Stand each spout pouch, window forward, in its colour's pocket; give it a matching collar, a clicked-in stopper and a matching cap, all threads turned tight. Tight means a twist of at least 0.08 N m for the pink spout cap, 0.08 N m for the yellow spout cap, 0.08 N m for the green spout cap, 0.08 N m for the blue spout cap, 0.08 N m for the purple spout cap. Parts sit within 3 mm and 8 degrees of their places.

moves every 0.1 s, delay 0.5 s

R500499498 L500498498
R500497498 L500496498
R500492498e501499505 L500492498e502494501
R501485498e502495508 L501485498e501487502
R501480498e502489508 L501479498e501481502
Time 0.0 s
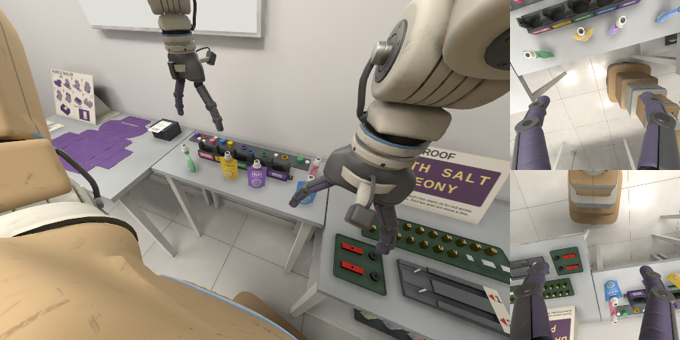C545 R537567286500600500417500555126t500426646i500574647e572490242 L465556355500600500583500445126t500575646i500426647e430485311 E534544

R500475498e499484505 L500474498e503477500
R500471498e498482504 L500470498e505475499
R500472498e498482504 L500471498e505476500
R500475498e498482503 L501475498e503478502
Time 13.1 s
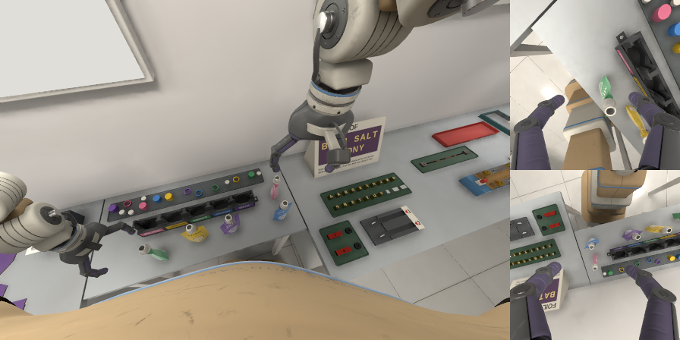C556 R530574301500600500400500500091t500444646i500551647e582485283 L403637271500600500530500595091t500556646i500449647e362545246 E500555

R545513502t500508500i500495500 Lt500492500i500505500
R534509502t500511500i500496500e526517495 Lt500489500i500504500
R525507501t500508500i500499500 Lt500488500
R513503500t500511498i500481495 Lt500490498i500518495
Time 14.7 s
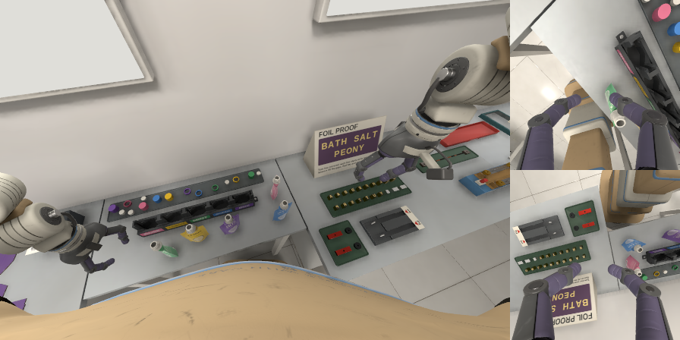C556 R574588305500600500400500500038t500472646i500527647e617498277 L403637271500600500530500595040t500529646i500473646e362545246 E500555

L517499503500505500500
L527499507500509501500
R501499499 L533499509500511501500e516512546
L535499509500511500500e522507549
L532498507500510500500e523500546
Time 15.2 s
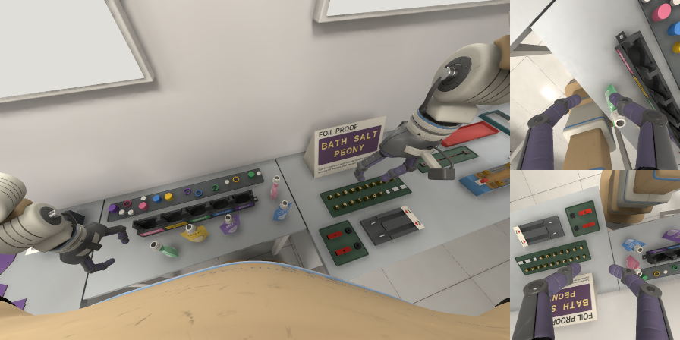C556 R575588305500600500400500500039t500472646i500528647e617498276 L403637271500600500530500595040t500529646i500472646e362545246 E500555

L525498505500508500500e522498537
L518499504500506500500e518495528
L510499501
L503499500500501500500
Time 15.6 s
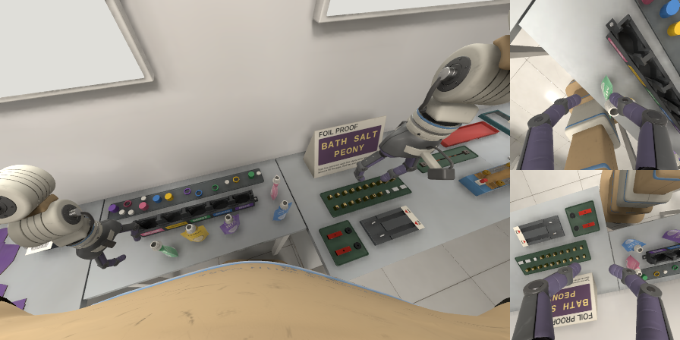C556 R575588305500600500400500500040t500472646i500528647e617498276 L414637275500600500542500591040t500529646i500472646e368549264 E500555

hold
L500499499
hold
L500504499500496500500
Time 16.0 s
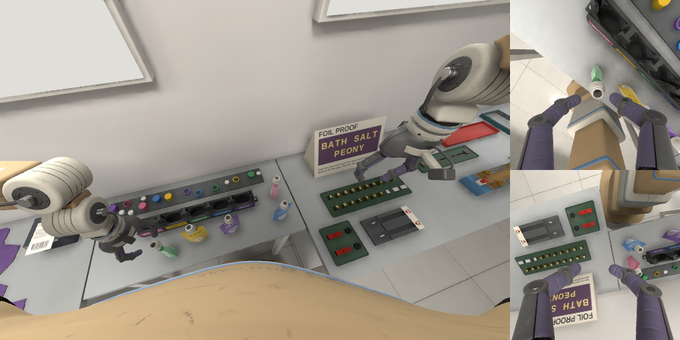C556 R575588305500600500400500500040t500472646i500528647e617498276 L423637277500600500551500586040t500529646i500472646e375548276 E500555

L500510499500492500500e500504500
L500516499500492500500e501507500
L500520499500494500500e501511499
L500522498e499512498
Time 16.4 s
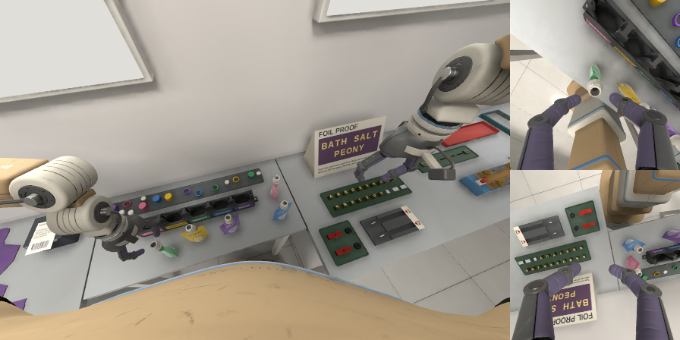C556 R575587305500600500400500500040t500472646i500528647e617498276 L423637277500600500552500586040t500529646i500472646e375548276 E500555

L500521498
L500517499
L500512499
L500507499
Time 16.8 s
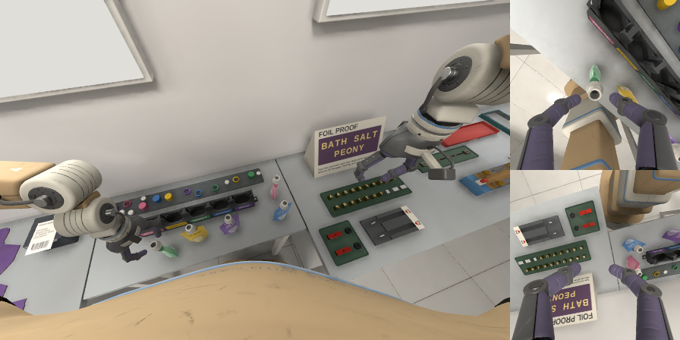C556 R575588305500600500400500500040t500472646i500528647e617498276 L423641277500600500545500589040t500529646i500472646e376550276 E500555

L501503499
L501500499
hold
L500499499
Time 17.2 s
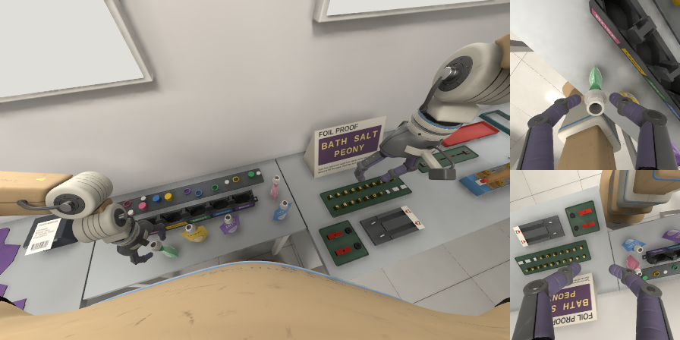C556 R575587305500600500400500500040t500472646i500528647e617498276 L423651277499600500542501591040t500529646i500472646e376555275 E500555

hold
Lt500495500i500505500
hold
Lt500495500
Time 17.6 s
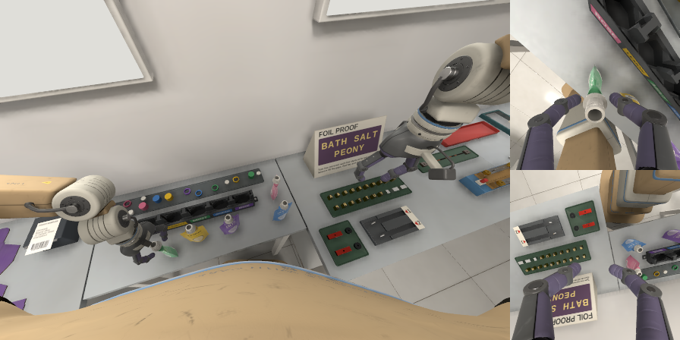C556 R575587305500600500400500500040t500472646i500528647e617498276 L423652277500600500542500591040t500529646i500472646e376556275 E500555

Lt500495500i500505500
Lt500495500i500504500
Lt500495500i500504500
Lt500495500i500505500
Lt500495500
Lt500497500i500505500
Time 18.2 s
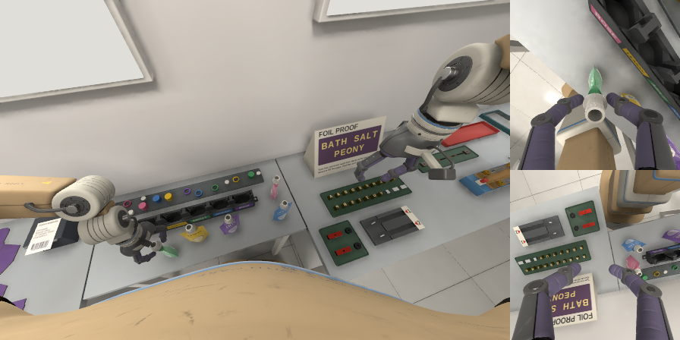C556 R575587305500600500400500500040t500472646i500528647e617498276 L423652277500600500542500591029t500523646i500477646e376556275 E500555

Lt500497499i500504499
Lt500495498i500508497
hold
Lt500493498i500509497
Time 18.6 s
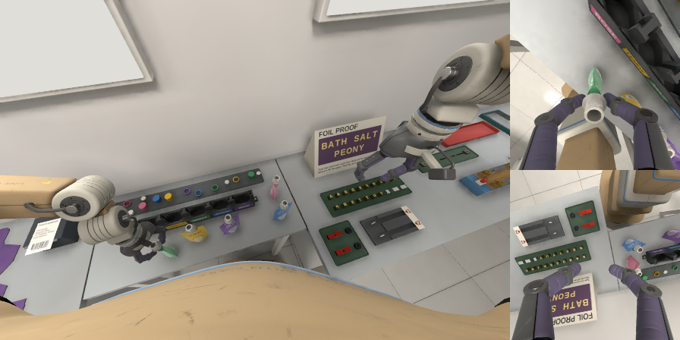C556 R575587305500600500400500500040t500472646i500528647e617498276 L423652277500600500542500591019t500517647i500481647e376556275 E500555

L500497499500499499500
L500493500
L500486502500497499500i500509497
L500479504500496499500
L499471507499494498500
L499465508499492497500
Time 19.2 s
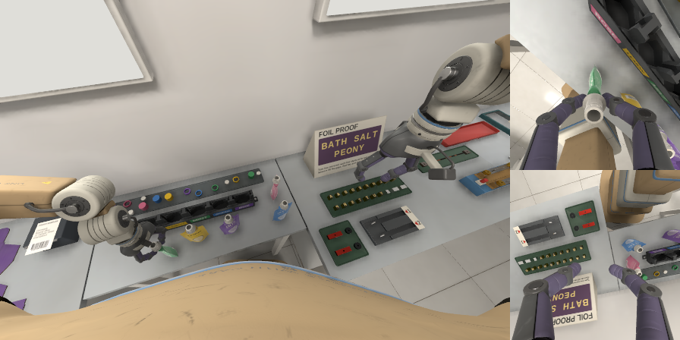C556 R575587305500600500400500500040t500472646i500528647e617498276 L423652277500600500542500591017t500516646i500483646e376556275 E500555

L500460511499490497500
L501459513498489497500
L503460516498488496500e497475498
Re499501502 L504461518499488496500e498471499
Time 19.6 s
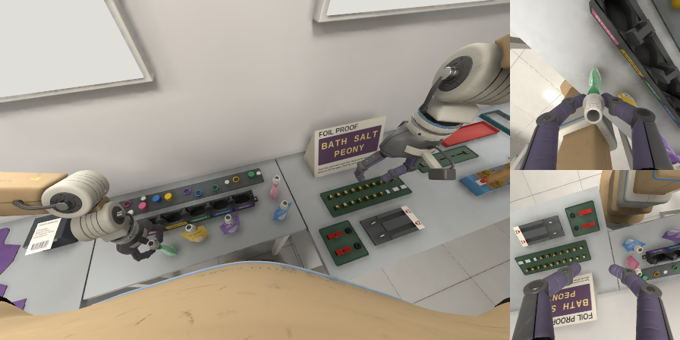C556 R575587305500600500400500500040t500472646i500528647e617498276 L423648278501600500539500592016t500515646i500483646e375553274 E500555

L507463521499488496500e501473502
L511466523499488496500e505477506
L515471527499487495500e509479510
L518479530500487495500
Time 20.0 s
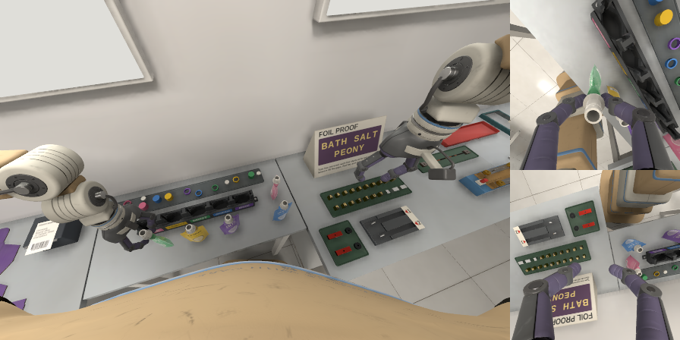C556 R575587305500600500400500500040t500472646i500528647e617498276 L423631284507600498524500597015t500515646i500483646e371541271 E500555

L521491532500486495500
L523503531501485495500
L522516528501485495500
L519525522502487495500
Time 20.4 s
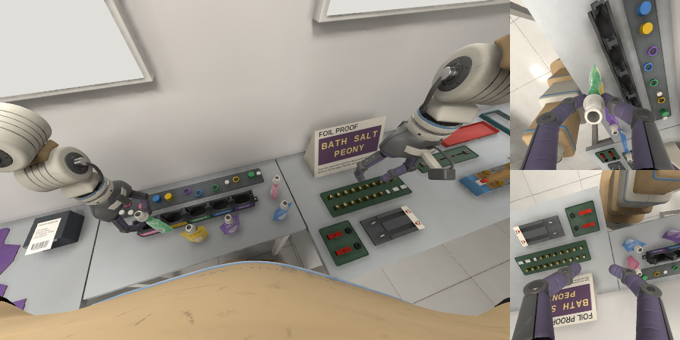C556 R575587305500600500400500500040t500472646i500528647e617498276 L426617293513599499507500600015t500515646i500483646e372531272 E500555

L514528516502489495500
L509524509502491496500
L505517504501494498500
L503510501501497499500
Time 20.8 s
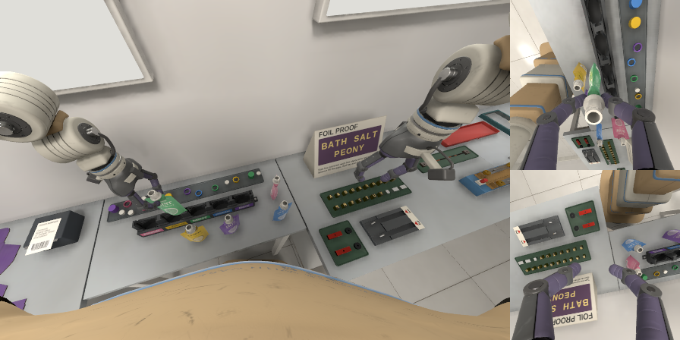C556 R575588305500600500400500500040t500472646i500528647e617498276 L435615306520598502487500599015t500515646i500483646e378532280 E500555

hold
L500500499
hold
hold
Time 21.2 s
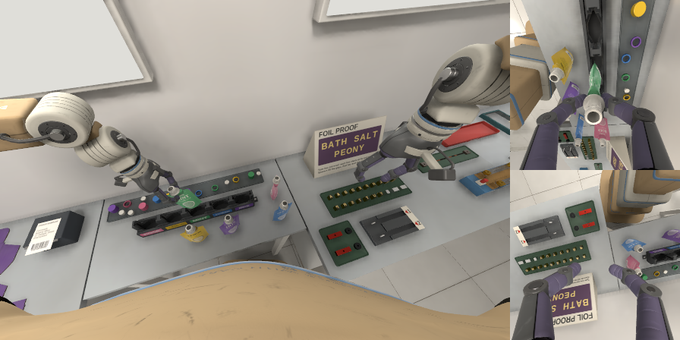C556 R575588304500600500400500500040t500472646i500528647e617498276 L440626313525597506473501596015t500515646i500483646e380539282 E500555

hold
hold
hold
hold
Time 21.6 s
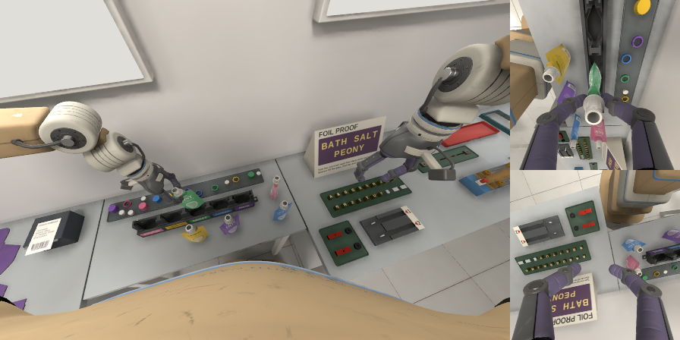C556 R575588304500600500400500500040t500472646i500528647e617498276 L441628313525597507471500596015t500515646i500483646e380539283 E500555

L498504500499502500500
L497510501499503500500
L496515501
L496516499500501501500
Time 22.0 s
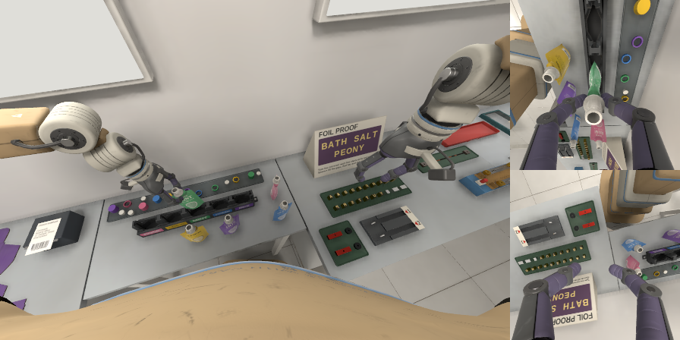C556 R575588304500600500400500500040t500472646i500528647e617498276 L441628313525597507471500596015t500515646i500483646e380540282 E500555

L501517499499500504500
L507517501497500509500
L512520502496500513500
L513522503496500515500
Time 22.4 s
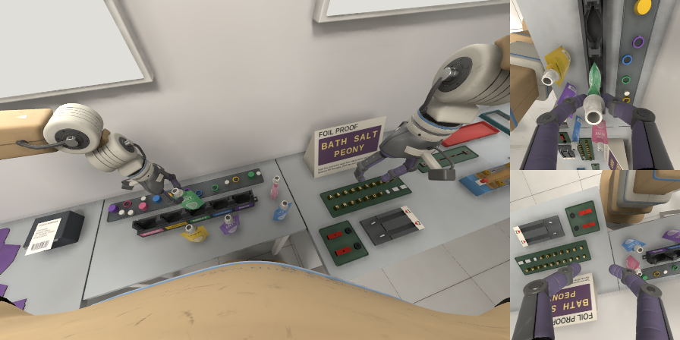C556 R575588304500600500400500500040t500472646i500528647e617498276 L440630314525597506473501596015t500515646i500483646e380541283 E500555

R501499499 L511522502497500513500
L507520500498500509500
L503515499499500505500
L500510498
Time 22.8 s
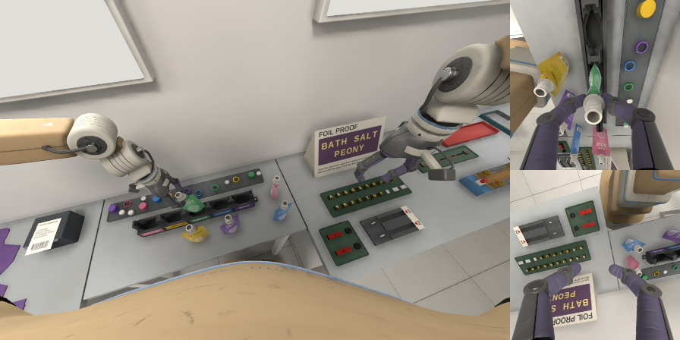C556 R575588304500600500400500500040t500472646i500528647e617498276 L440638314520598503474502597015t500515646i500483646e385544287 E500555

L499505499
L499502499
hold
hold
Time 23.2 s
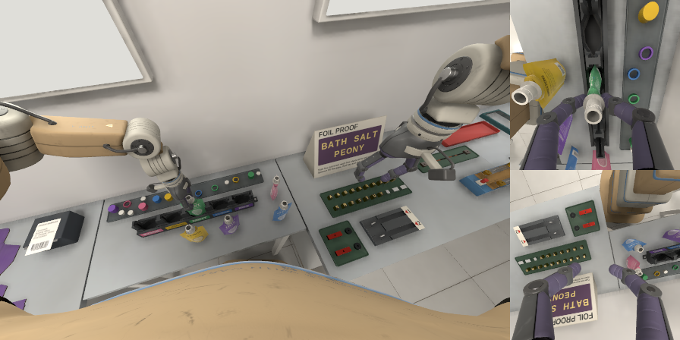C556 R574588304500600500400500500040t500472646i500528647e617498276 L444648315502600498474502596015t500515646i500483646e401549297 E500555

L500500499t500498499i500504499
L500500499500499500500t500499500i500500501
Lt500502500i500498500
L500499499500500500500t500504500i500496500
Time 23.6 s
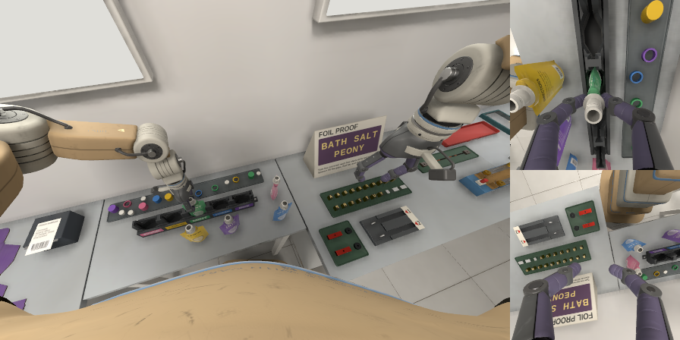C556 R575588304500600500400500500040t500472646i500528647e617498276 L444651315501600498474502596015t500515646i500483646e403551298 E500555

Lt500512500i500489500
L500496499t500513500i500488500
L500487498t500509500i500492500
L499476498i500497500
L499463499
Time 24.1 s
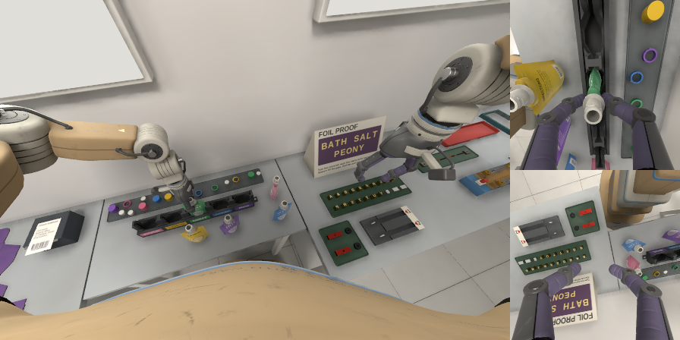C556 R575588304500600500400500500040t500472646i500528647e617498276 L444651315501600498473502596018t500516646i500482647e403551298 E500555

L499453498500499500500i500501500
Re499500501 L501446496501496500500e495461500
L501448492501494500500e497453498
L501462480500493501500e498461497
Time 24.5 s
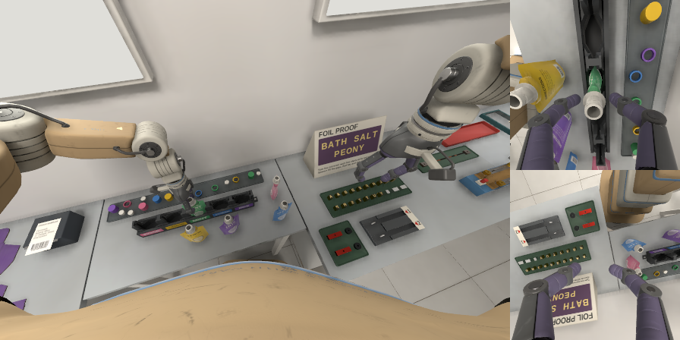C556 R575588304500600500400500500040t500472646i500528647e617498276 L444648315501600498473502596041t500529646i500471647e403550297 E500555

L502481467500493501500e498480497
L504507462500494501500e503503502
L504526463
L505532469
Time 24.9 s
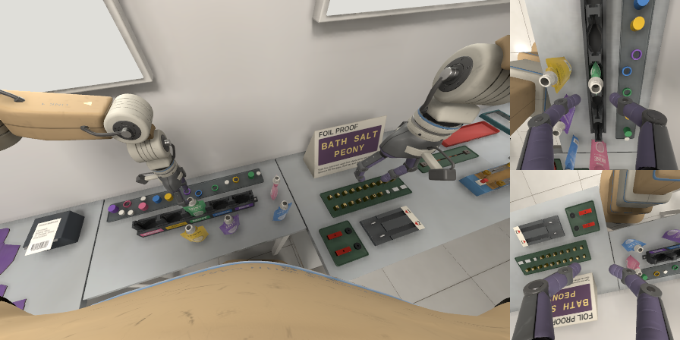C556 R575588304500600500400500500040t500472646i500528647e617498276 L444629314501600500470501595040t500529646i500472647e399539297 E500555

L505529472
L504521477500499500500
L504513482
L502506489
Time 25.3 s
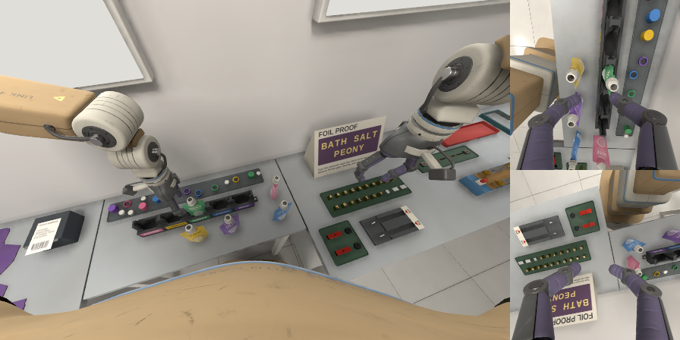C556 R575588305500600500400500500040t500472646i500528647e617498276 L445625302500600501462499592040t500529646i500472647e398530296 E500555

L501501495
hold
hold
hold
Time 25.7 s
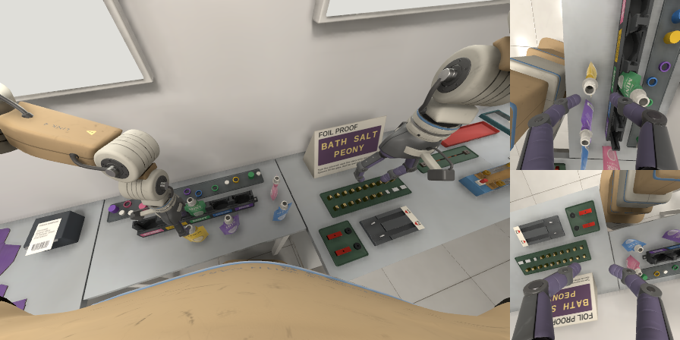C556 R575588304500600500400500500040t500472646i500528647e617498276 L447637291499600500461500592040t500529646i500472647e402541299 E500555

hold
L499499499
hold
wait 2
L500504500
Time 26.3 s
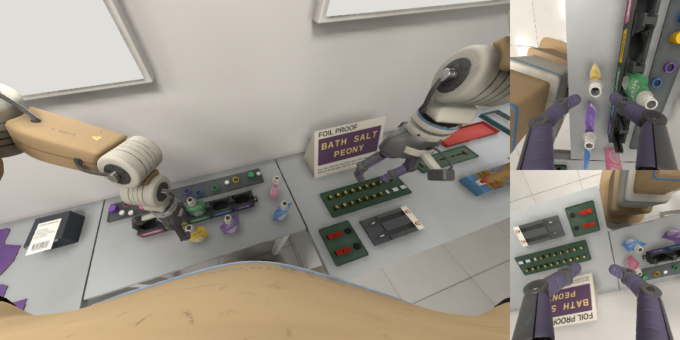C556 R575588304500600500400500500040t500472646i500528647e617498276 L448638290500600500461500592040t500529646i500472647e403542299 E500555

L500510500
L500517499
L499521499500500499500
L499522499
L499520499
L500517498
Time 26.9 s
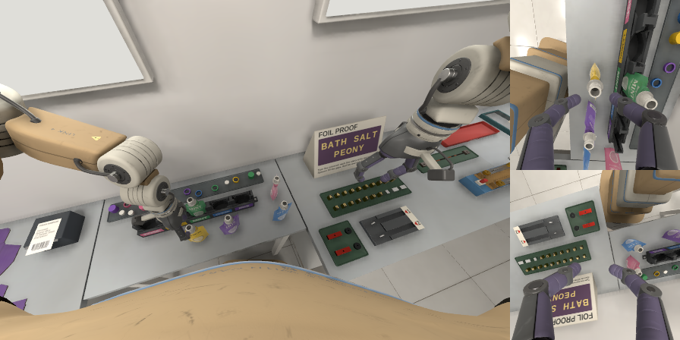C556 R575588305500600500400500500040t500472646i500528647e617498276 L447638291500600500461500592040t500529646i500472647e403542299 E500555

L500512499
L500507499
L500503499
L500501499
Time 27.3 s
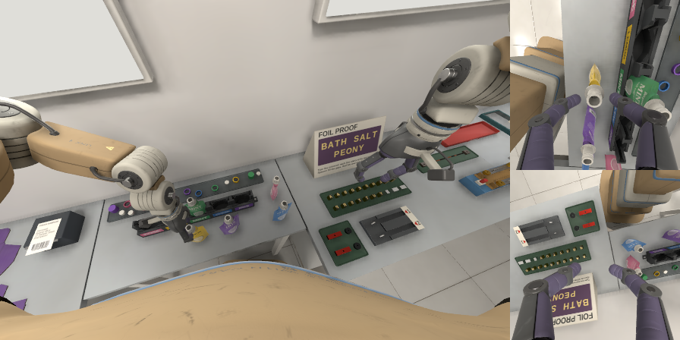C556 R575588304500600500400500500040t500472646i500528647e617498276 L447647291500600500461500592040t500529646i500472647e402549298 E500555

hold
hold
Lt500495500i500505500
hold
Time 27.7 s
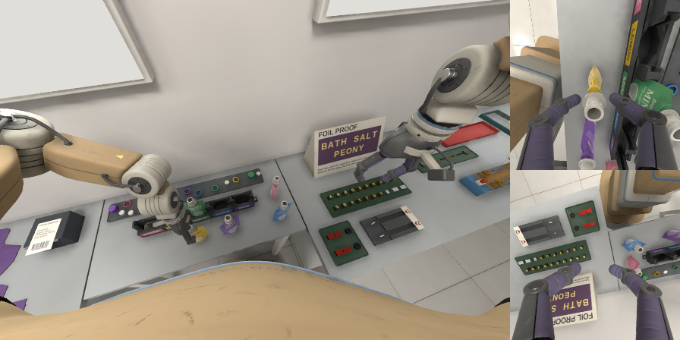C556 R575588304500600500400500500040t500472646i500528647e617498276 L448652291500600500461500592040t500529646i500472647e403553297 E500555

Lt500495500i500505500
Lt500495500i500505500
Lt500495500i500505500
Lt500495500i500505500
Lt500495500i500505500
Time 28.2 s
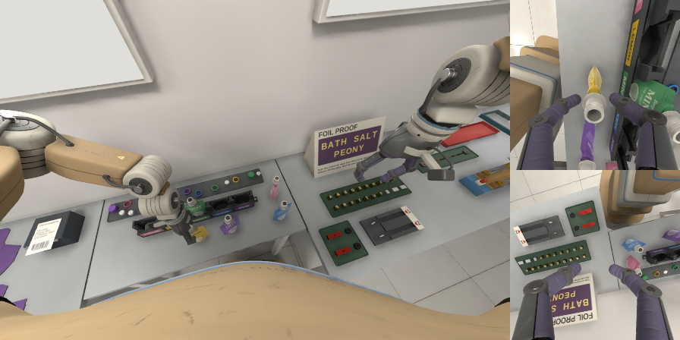C556 R575588304500600500400500500040t500472646i500528647e617498276 L448653291500600500461500592039t500528646i500473647e403554297 E500555

Lt500495500i500505500
Lt500497500i500501500
Lt500497499i500506498
Lt500495497i500510496
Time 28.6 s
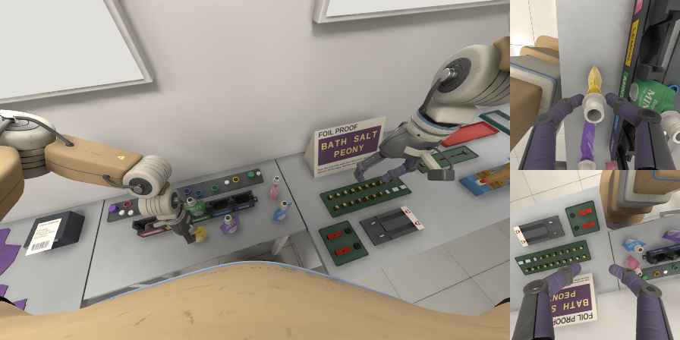C556 R575588304500600500400500500040t500472646i500528647e617498276 L448653291500600500461500592026t500521646i500479647e403554297 E500555

L499497499
L498493499t500494498i500510497
L496486499501501499500e493488500
L493480499501501497500e485483496
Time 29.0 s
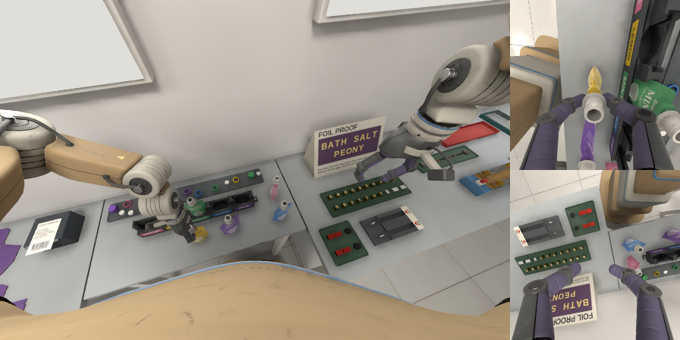C556 R575588305500600500400500500040t500472646i500528647e617498276 L448653291500600500461500592019t500517647i500482647e403554297 E500555

L488473501502501496500t500494498
L482468502502502495500
L475468504502503494500
L470470507502503493500
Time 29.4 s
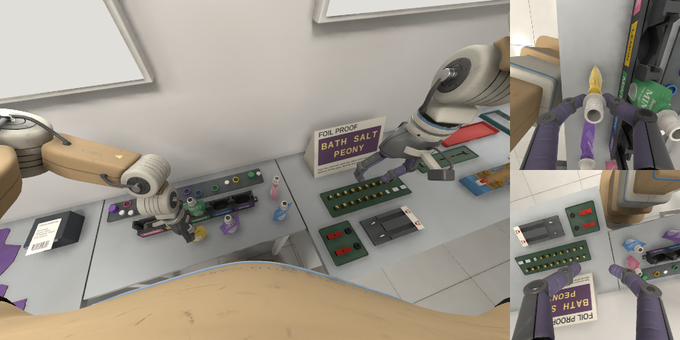C556 R575588304500600500400500500040t500472646i500528647e617498276 L447651291501600500461500592017t500517646i500483646e402553297 E500555

L466474510503503493500
L465479514503504493500
L466484519502504493500
L469488521502503494500
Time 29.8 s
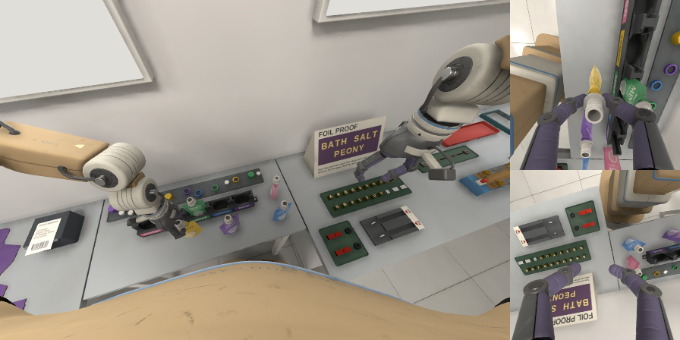C556 R574588304500600500400500500040t500472646i500528647e617498276 L440639292508600503464500593016t500516646i500484647e388542290 E500555

L476492521502502495500
L482494517502502496500
L489496512
L494497507
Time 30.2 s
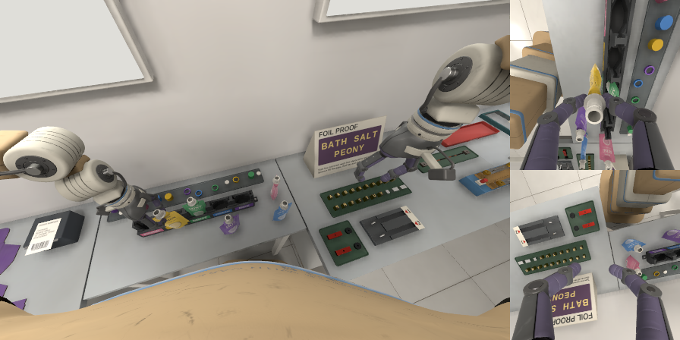C556 R575588305500600500400500500040t500472646i500528647e617498276 L428631297517598506468500595015t500516646i500484647e374538276 E500555

hold
hold
L501498499
hold
